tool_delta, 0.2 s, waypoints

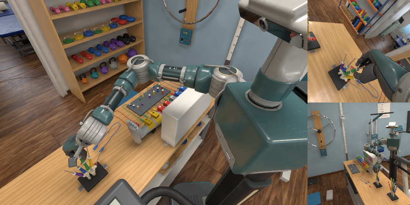R -311 603 317, -2 100 1, -98 -2 20, 18, tips 15 30 124, 21 63 125, 4 63 125, -13 64 122, -27 66 109. Base. Camera 1577, 0 68 73, 100 1 0

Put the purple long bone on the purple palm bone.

R499500470500500500502t500499500i500501500m500502500r500502500l500502500 B500500500
